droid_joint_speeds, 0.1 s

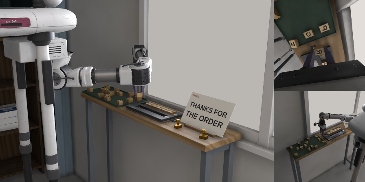R joints 47 92 -81 106 94 -97 -23, 723 51 75, 0 0 -100, 99 -13 0, 31. Torso joints 680. Base. Camera -407 -1441 564, 58 77 -25, 80 -60 0

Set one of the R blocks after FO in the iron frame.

[0.41, 0.08, -0.03, 0.06, 0.08, 0.08, -0.67, 1.00, -0.037, 0.000, 0.000, 0.00]
